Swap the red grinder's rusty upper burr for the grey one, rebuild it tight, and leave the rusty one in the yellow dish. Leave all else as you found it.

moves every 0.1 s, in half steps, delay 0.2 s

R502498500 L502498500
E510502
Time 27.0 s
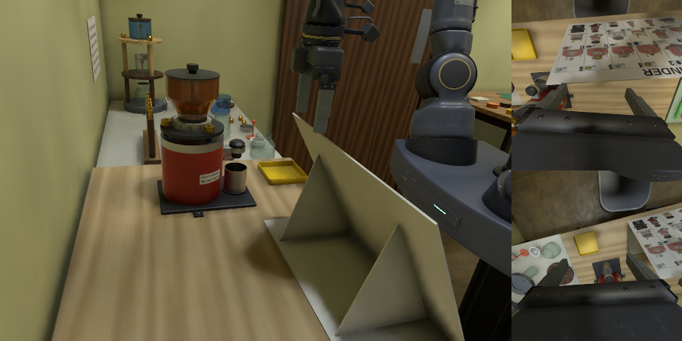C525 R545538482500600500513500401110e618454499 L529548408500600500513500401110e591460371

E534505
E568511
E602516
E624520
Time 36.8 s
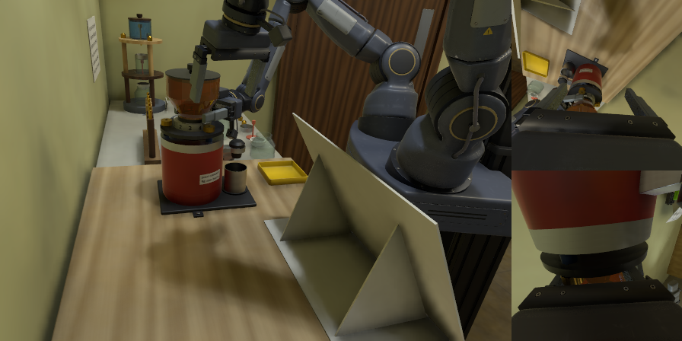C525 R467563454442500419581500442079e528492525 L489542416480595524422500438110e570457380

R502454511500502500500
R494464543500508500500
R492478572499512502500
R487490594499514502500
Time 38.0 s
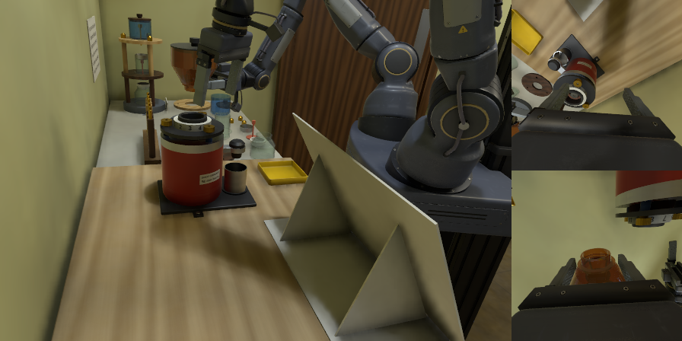C525 R461552495424500435565500424079e541483539 L483546430484598508459501409102e559458391

R488496596500516500500e512506524 L472528584499426480500
R491498584500514500500 L467532575501440486500
R493496562499512502500 L460534564502458490500
R497498531 L460532542502476494500
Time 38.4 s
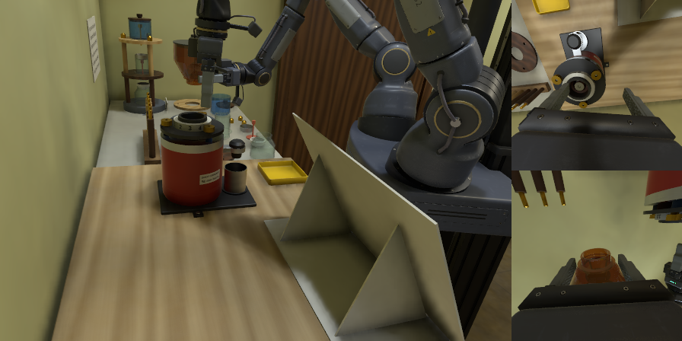C525 R458552518416500445555500416079e545483545 L476553450497600499517500401102e543468415

L465528525503488499500
L479518511502496501500
hold
hold
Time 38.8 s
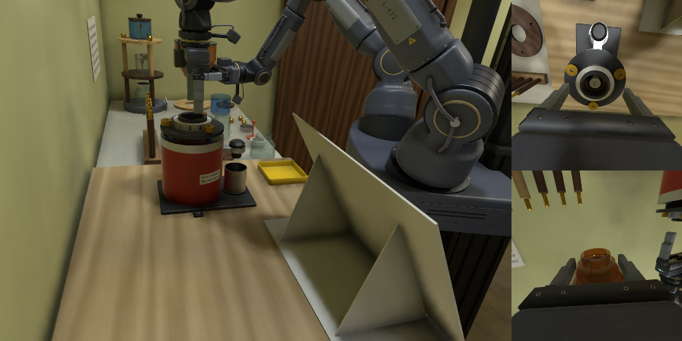C525 R457553522415500448552500415079e545484546 L469559457500600500528500404102e536475421

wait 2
L501498498
hold
R503496497
hold
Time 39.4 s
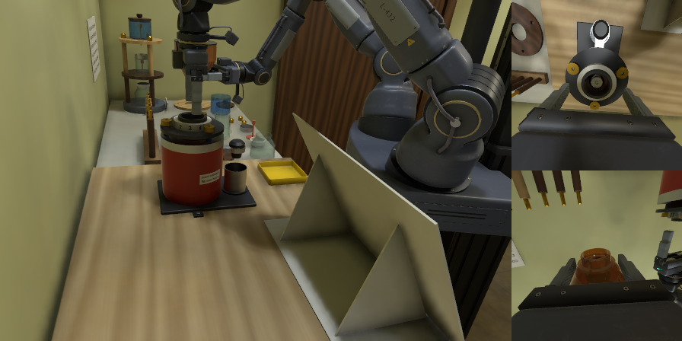C525 R457553522415500448552500415079e545484546 L468559457500600500528500404102e535476422

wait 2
L503518497
L501538496
L501548496
L501542498
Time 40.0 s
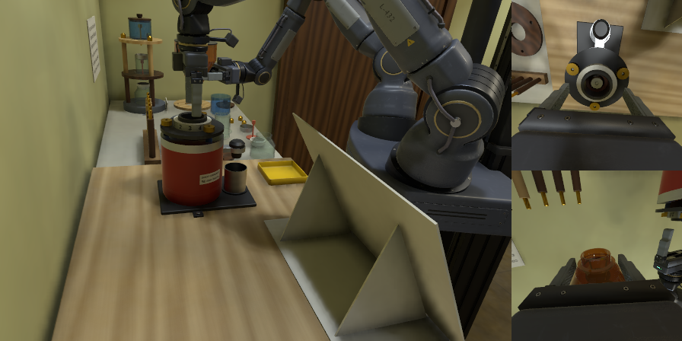C525 R458552522415500448552500415079e545484546 L469562457500600500528500404102e535477422

L503526499
L503510499
hold
L503498499500500500480
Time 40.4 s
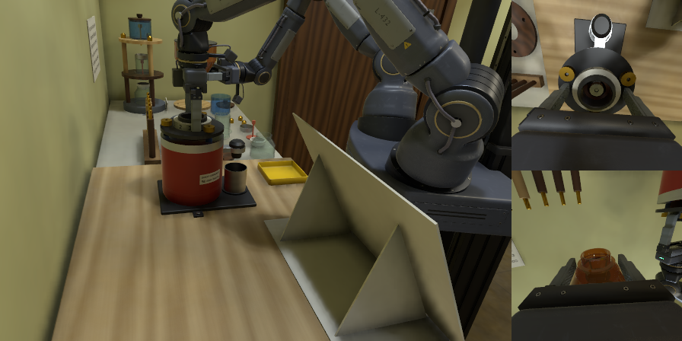C525 R457552522415500448552500415079e545484546 L468569457500600500528500404102e532479423

hold
hold
hold
hold
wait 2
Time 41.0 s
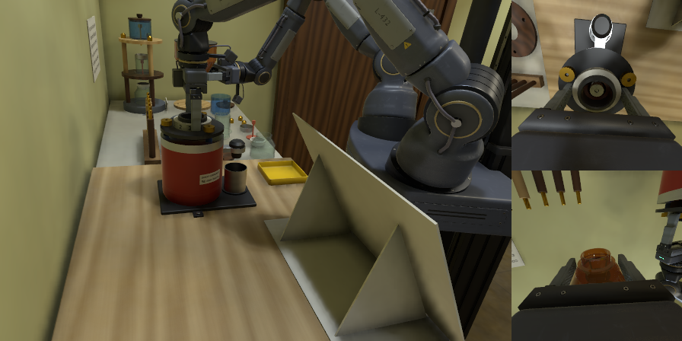C525 R458552522415500448552500415079e545484546 L468569457500600500528500404087e532479423

hold
L501498496500500500494
L501496496
L501482498
L503466499
L503456499
L502456494
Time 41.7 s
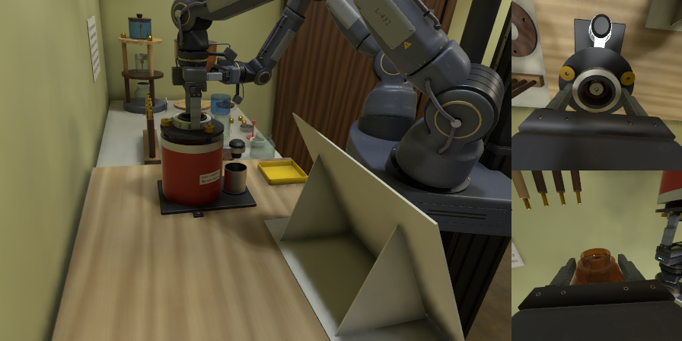C525 R457552522415500448552500415079e545484546 L468567457500600500528500404087e533479423

L492460476
L485468451
L475482420
L468496400
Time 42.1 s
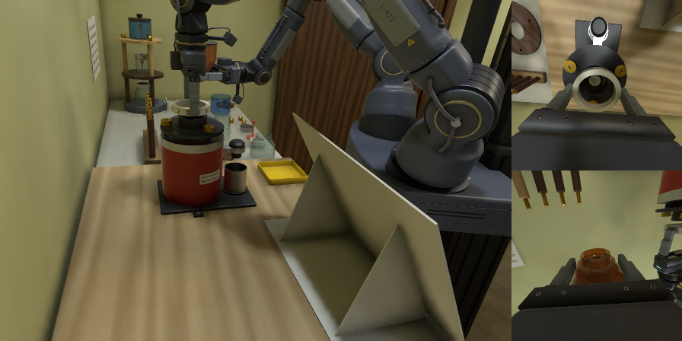C525 R458552522415500448552500415079e545484546 L467559454500600500528500404087e534477421

L463506391
L462510393
L467526403
L471548414
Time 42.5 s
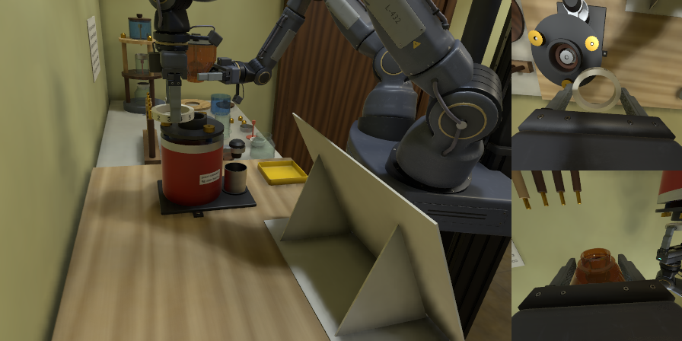C525 R457552522415500448552500415079e545484546 L460558435500600500528500404087e532477412

L476572424
L480586434
L481594439
L481594439
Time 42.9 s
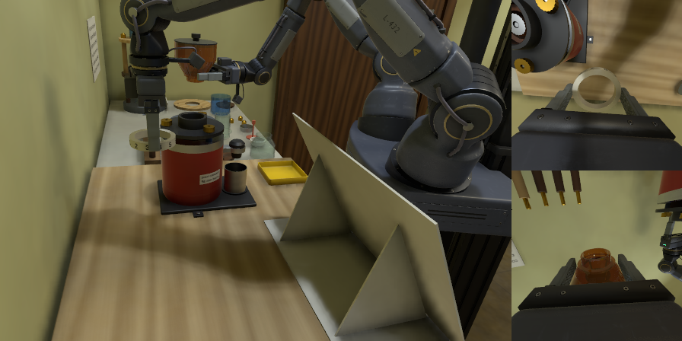C525 R457552522415500448552500415079e545484546 L454569418500600500528500404087e527482405

L481592439
L481592439
L482590442
L481590443
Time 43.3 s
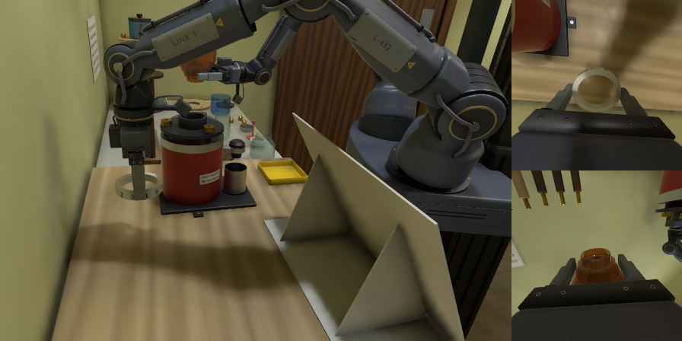C525 R457552522415500448552500415079e545484546 L450589406501600500528500404087e520493400

L485586456
L492580471
L497568486
L500552494500500500517
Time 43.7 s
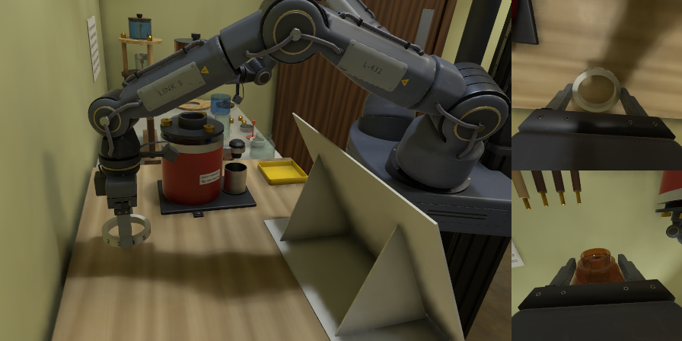C525 R457552522415500448552500415079e545484546 L446608395501600500528500404087e515507395

L501532498
hold
hold
R501498498
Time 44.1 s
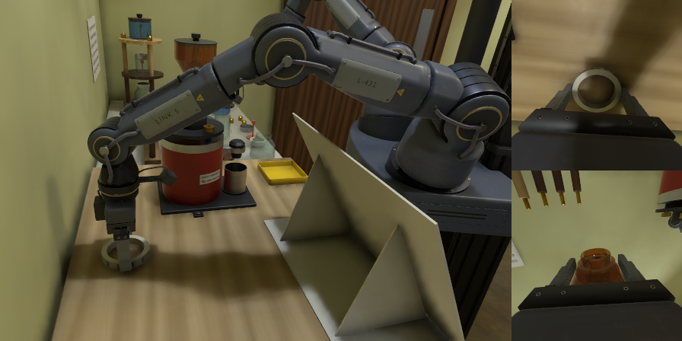C525 R458552522415500448552500415079e545484546 L446617394501600500528500404095e512516394

hold
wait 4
L504496500
hold
hold
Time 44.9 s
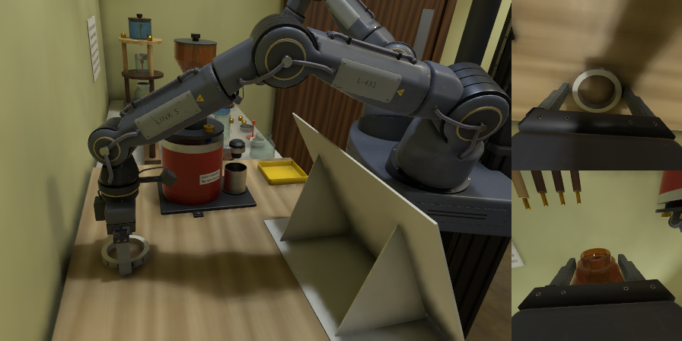C525 R457552522415500448552500415079e545484546 L446617394501600500528500404104e512517394

hold
L504472500
L505442504500504500460
R503496499500500500500 L512414518499518502460
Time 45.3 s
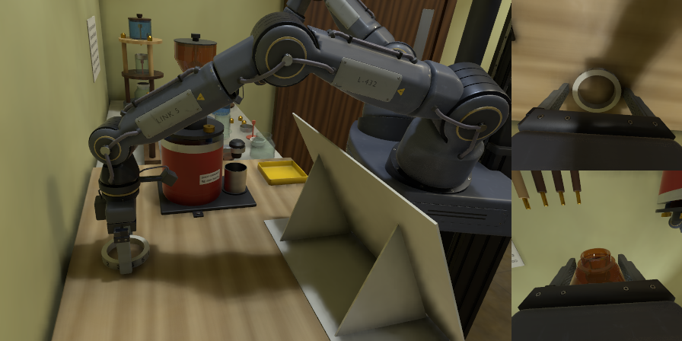C525 R457553522415500448552500415079e545484546 L446615394501600500528500404104e513515394

L524404533500532500460
L532396545500544500500
L534396550500550500460
L535396552500554500460
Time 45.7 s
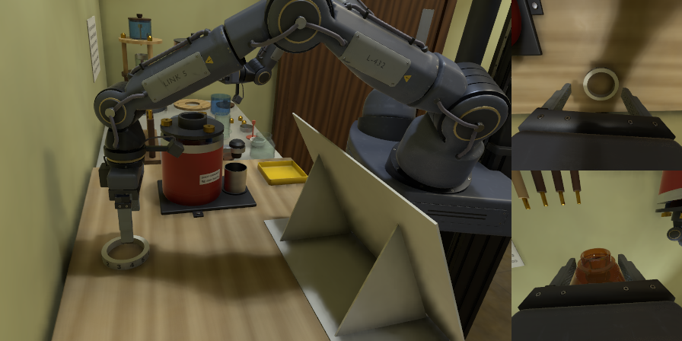C525 R457552522415500448552500415079e545484546 L449600399500600500513500401088e516503395

L534398550501552498467
L534398550501552498500
L537400553501554498500
L543408562500562500500
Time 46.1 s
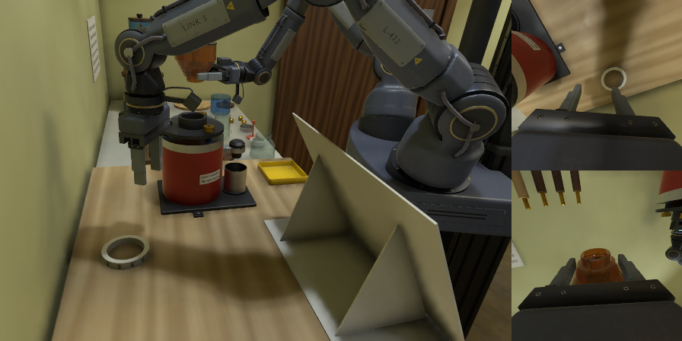C525 R457552522415500448552500415079e545484546 L456579409500600500476500403050e524487396

L550426571500572500500
L556452584500584500500
L560478590500592500500
L563494593500596500500
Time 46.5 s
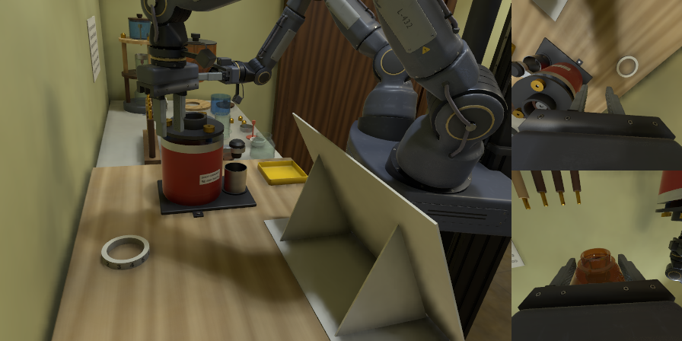C525 R457552522415500448552500415079e545484546 L466561425500600500429500430034e535474398

L562498590501592498500
L551508573501574498500
L537516553500554500500
R503498499 L518514524500528500500
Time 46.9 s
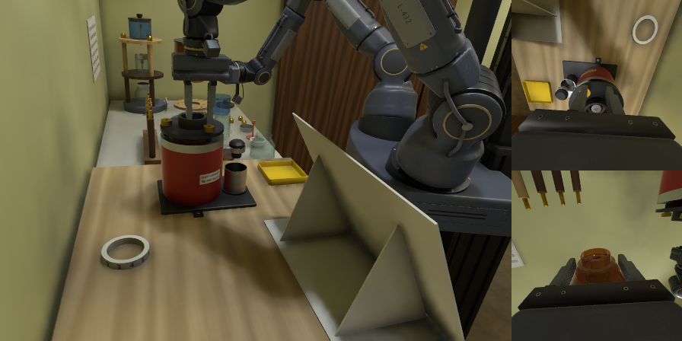C525 R457552522415500448552500415079e545484546 L476560441500600500402500480034e537472400

hold
hold
L503498499
L503500499
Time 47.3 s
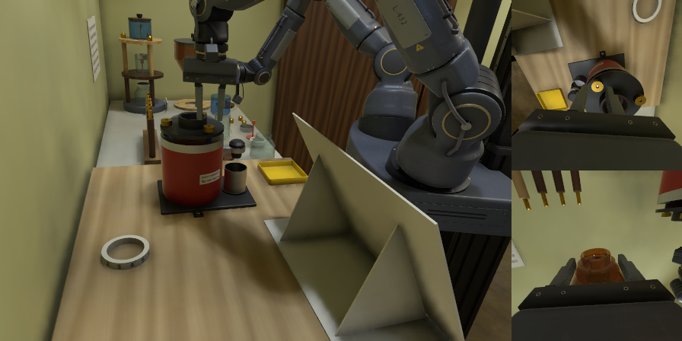C525 R457552522415500448552500415079e545484546 L479563446500600500400500498034e536473402

L501512498
L501526498502500501500
L501532498
L503528499
L503516499
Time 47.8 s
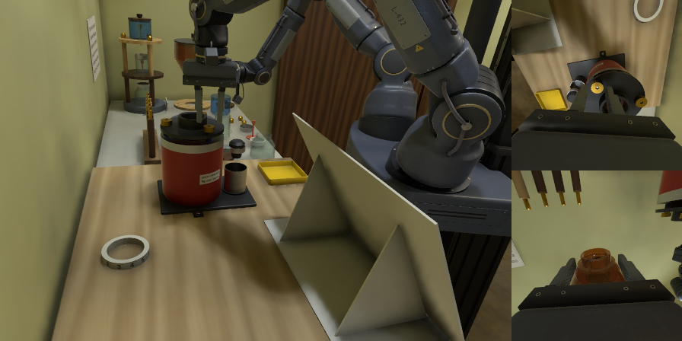C525 R457553522415500448552500415079e545484546 L479566447500600501400500497034e535474402

hold
hold
L503498499500500500481
hold
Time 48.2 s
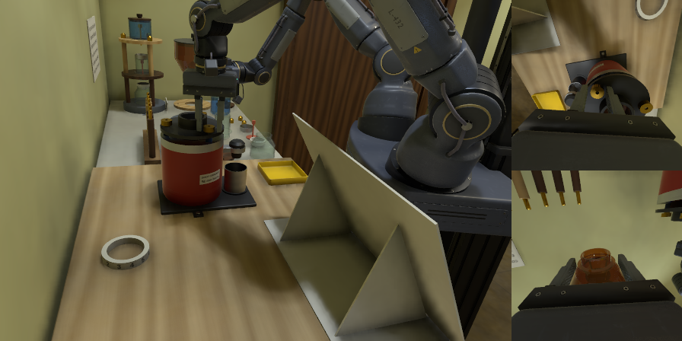C525 R457552522415500448552500415079e545484546 L479569446500600501400500497034e534475402

hold
hold
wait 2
L503498499500492500500
L503498499500456500500
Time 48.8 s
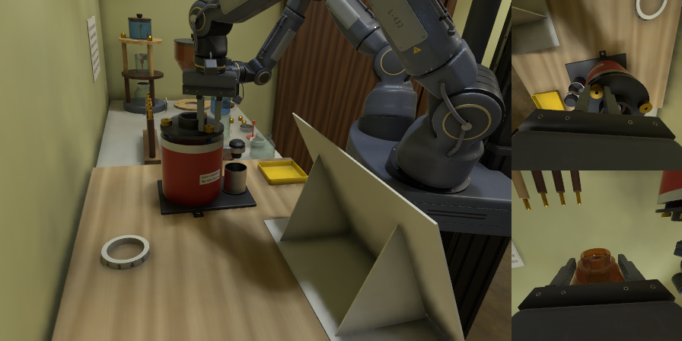C525 R457553522415500448552500415079e545484546 L479569447500600500400500497023e534475402

L503498499500416500500
L503498499500392500500
L503498499500394500510
L503498499500434500505
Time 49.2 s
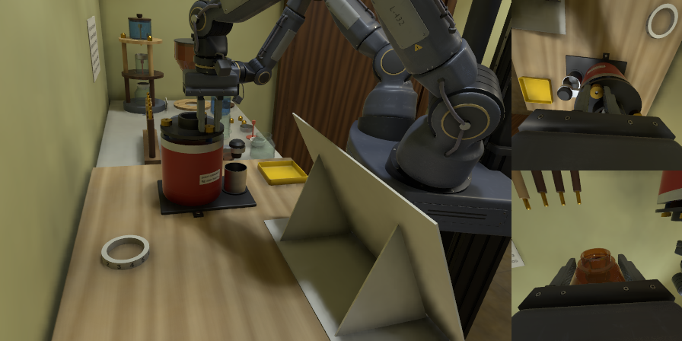C525 R457552522415500448552500415079e545484546 L479569447500600500408500460023e535474404

L503498499500472500500
hold
L501500498500500500500
L486500503
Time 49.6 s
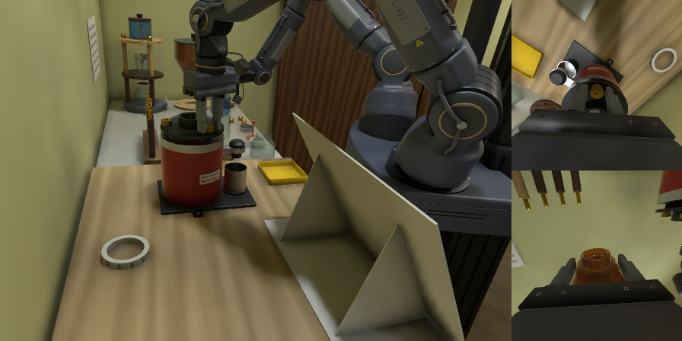C525 R457552522415500448552500415079e545484546 L479569447500600500431500427030e537472408

L475498510
L489498517
L509498514
L537498493
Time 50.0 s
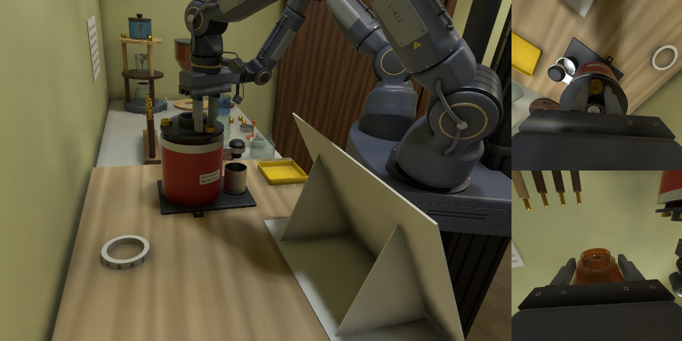C525 R457552522415500448552500415079e545484546 L476569448500600500431500427029e535474409

L547498467
L535498460
L506498474
L469498503
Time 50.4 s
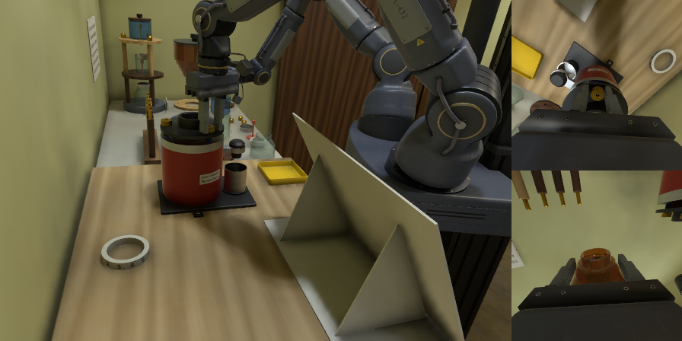C525 R457553522415500448552500415079e545484546 L482569445499600500431499427029e538471408

L456500530
L470500538
L501500524
L537498493
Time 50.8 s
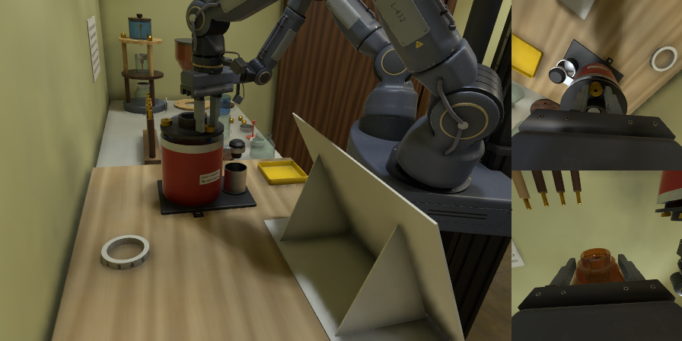C525 R458552522415500448552500415079e545484546 L477569448500600500431501428029e536473408

L548496465
L537496461
L504496474
L469498503
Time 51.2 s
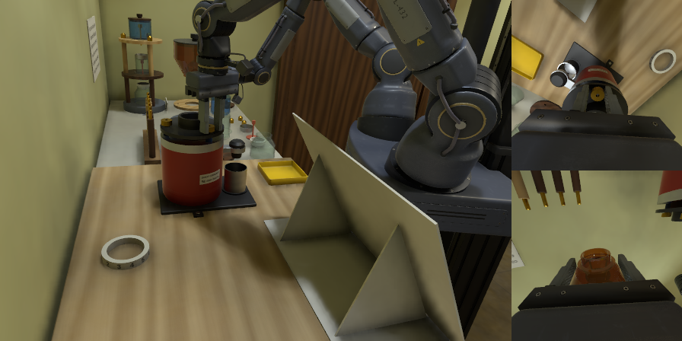C525 R457552521415500448552500415079e545484546 L482569445499600500431500427029e538471408

L456502530
L470500540
L501500524
L537498493
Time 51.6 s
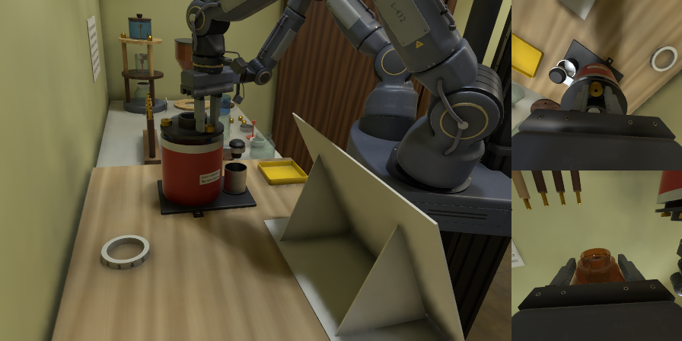C525 R458552522415500448552500415079e545484546 L477569448500600500431501428029e536473408

L548496465
L537496459
L504498474
L468498505
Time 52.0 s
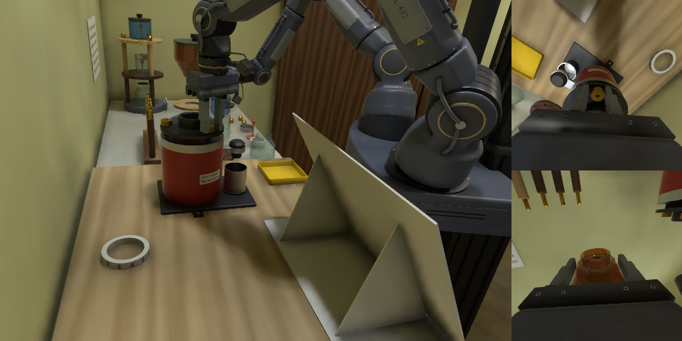C525 R457552521415500448552500415079e545484546 L482569445499600500431499427029e538471407

L455500532
L470498538
L502500522
L537498493
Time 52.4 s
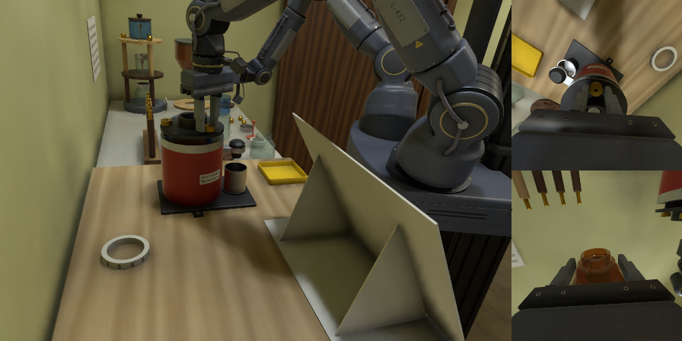C525 R458553522415500448552500415079e545484546 L477569448500600500431500428029e536473408

L547496467
L537496461
L504498474
L469498503
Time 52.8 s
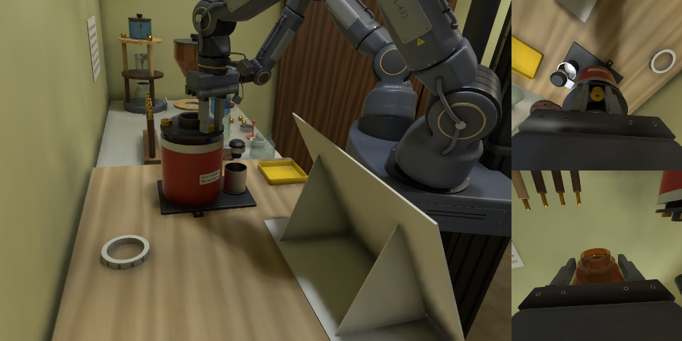C525 R457552521415500448552500415079e545484546 L482569445499600500431500428029e538471408

L456500530
L470500540
L501500524
L536498495
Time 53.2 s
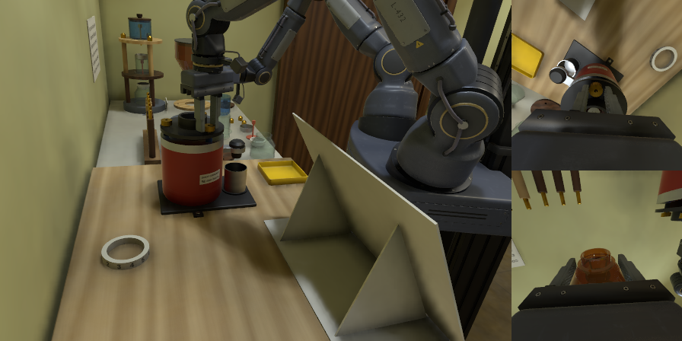C525 R458552522415500448552500415079e545484546 L477569448500600500431501428029e536473408

L548496465
L535496460
L508496473
L486498499
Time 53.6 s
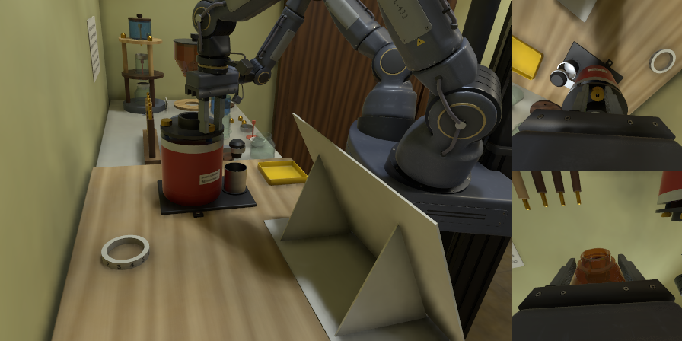C525 R457552521415500448552500415079e545484546 L482569445499600500431500428029e538471408

L484500519
L488500521
hold
hold
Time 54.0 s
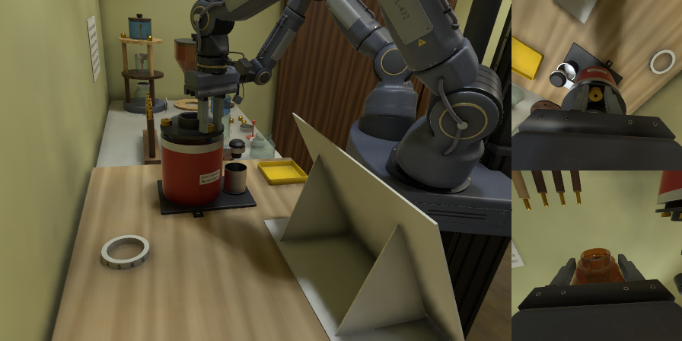C525 R457553522415500448552500415079e545484546 L479569446500600500431500428028e537472408

hold
L503498499
L500498500
L485498505
L475498510
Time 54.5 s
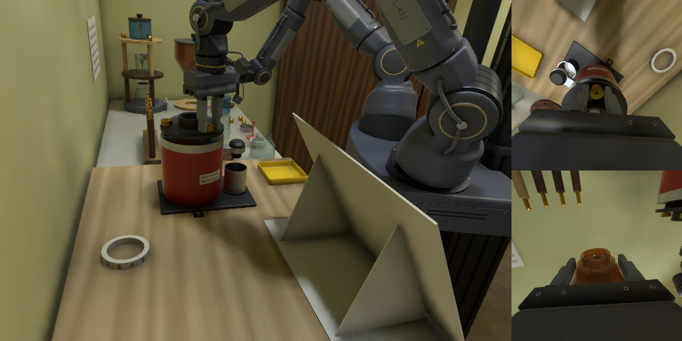C525 R457552522415500448552500415079e545484546 L479569446500600500431500428028e537472408

L489500517
L511500515
L537498493
L547496467
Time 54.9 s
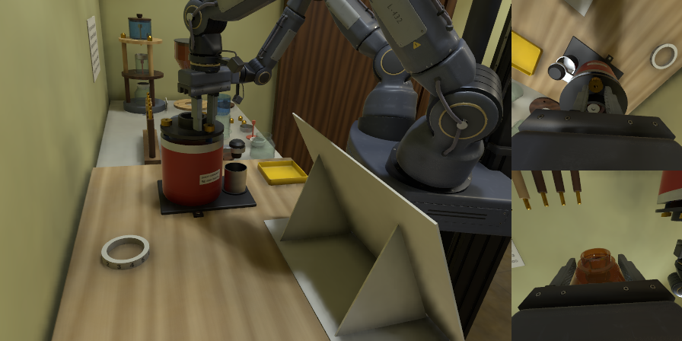C525 R457553522415500448552500415079e545484546 L476569449500600500431500428028e535474410

L535496460
L506498474
L469498503
L456500530
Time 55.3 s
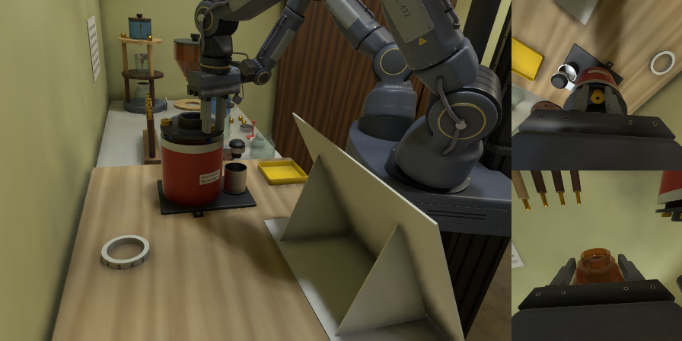C525 R457552521415500448552500415079e545484546 L482569444499600500431500428028e539470406

L470500538
L501500524
L537498493
L550496466
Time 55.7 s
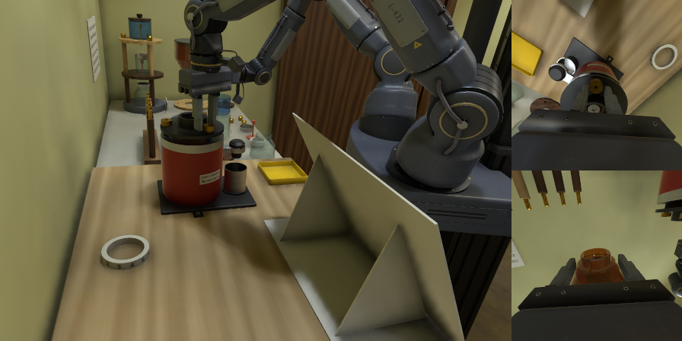C525 R457553522415500448552500415079e545484546 L476569449500600500431500428028e535474410

L535496460
L504498474
L469498503
L458500531
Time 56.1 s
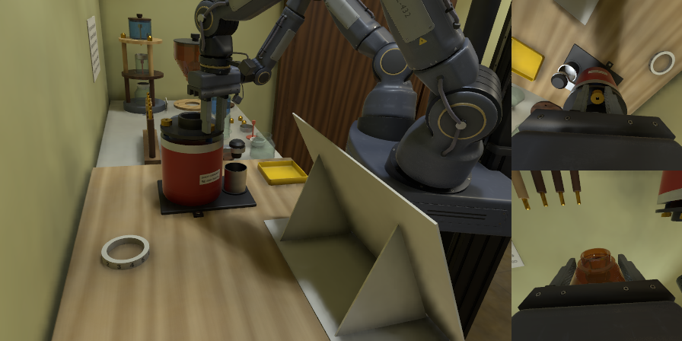C525 R457552521415500448552500415079e545484546 L482569444499600500431500428028e539470406

L470500538
L501500524
L537498493
L548496465
